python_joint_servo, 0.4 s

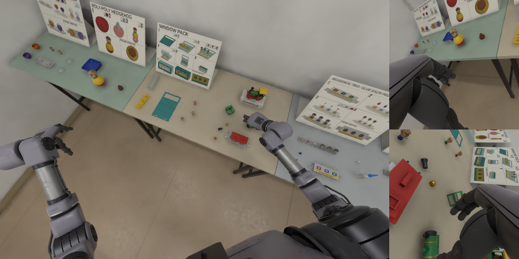R joints -18 33 102 27 -39 -31, 412 -457 86, 22 -36 -91, 85 52 0, 68, tips 15 5 124, 24 89 126, 5 89 126, -11 40 66, -27 37 59. L joints 24 24 90 24 -77 0, 592 425 250, 0 0 -100, -100 0 0, 96, tips 15 12 123, 26 -105 124, 5 -106 125, -16 -106 122, -40 -102 103. Torso joints 595. Base. Camera 212 -20 882, 34 -13 -93, -36 -93 0
right.servo_j([-0.321, 0.578, 1.781, 0.473, -0.672, -0.541])
right.gripper.move(0.068)
right.move_thumb(0.015, 0.005, 0.124)
right.move_index(0.024, 0.089, 0.126)
right.move_middle(0.005, 0.089, 0.126)
right.move_ring(-0.011, 0.040, 0.066)
right.move_little(-0.027, 0.037, 0.059)
left.servo_j([0.419, 0.427, 1.577, 0.426, -1.350, 0.002])
left.gripper.move(0.096)
left.move_thumb(0.015, 0.012, 0.123)
left.move_index(0.026, -0.105, 0.124)
left.move_middle(0.005, -0.106, 0.125)
left.move_ring(-0.016, -0.106, 0.122)
left.move_little(-0.040, -0.102, 0.103)
torso.move(0.595)
base.move(0.000, 0.000, 0.000)

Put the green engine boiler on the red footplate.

right.servo_j([-0.322, 0.739, 1.682, 1.110, -0.557, -1.329])
right.move_thumb(0.015, 0.005, 0.125)
